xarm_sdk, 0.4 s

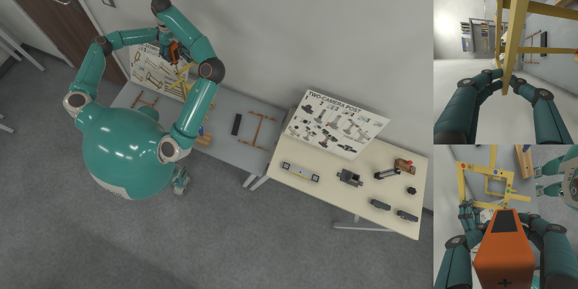R 425 -30 500, 1 0 -100, -97 26 0, 35, tips 0 -26 145, 12 26 145, -12 26 146. L 551 -68 343, -18 -95 -24, 4 24 -97, 4, tips 0 10 145, 12 -11 146, -12 -11 146. Base. Camera -155 -489 1295, 31 12 -94, 40 -92 1
right.set_servo_cartesian([425.0, -30.4, 499.8, -179.7, 0.3, -104.9])
right.set_gripper_position(237)
right.move_thumb(0.0, -26.4, 144.8)
right.move_index(11.5, 25.7, 145.4)
right.move_middle(-11.5, 26.1, 145.9)
left.set_servo_cartesian([551.4, -67.5, 342.5, -104.0, 0.0, 169.5])
left.set_gripper_position(28)
left.move_thumb(0.0, 10.3, 145.1)
left.move_index(11.5, -10.9, 145.8)
left.move_middle(-11.5, -11.0, 146.4)
base.move(0.0, 0.0, 0.0)

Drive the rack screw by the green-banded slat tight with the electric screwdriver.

right.set_servo_cartesian([425.4, -31.1, 492.1, -179.9, 0.0, -105.0])
right.set_gripper_position(136)
right.move_thumb(0.0, 6.4, 130.0)
right.move_index(11.5, -2.7, 133.8)
right.move_middle(-11.5, -0.5, 136.2)
left.set_servo_cartesian([551.3, -67.9, 342.8, -104.3, 0.0, 169.5])
left.set_gripper_position(0)
left.move_thumb(0.0, -21.6, 123.8)
left.move_index(11.5, 12.2, 134.8)
left.move_middle(-11.5, 15.5, 132.6)
base.move(-0.1, -0.1, 0.0)
